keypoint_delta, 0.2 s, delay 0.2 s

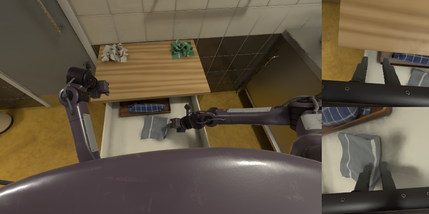R 52 750 272, -58 80 15, 82 57 9, 20. L -294 567 381, -3 95 30, 99 0 11, 29. Base. Camera 787, 0 88 47, 100 0 0

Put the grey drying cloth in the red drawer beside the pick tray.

R504449502515514502519508503 L501500500 B500500500
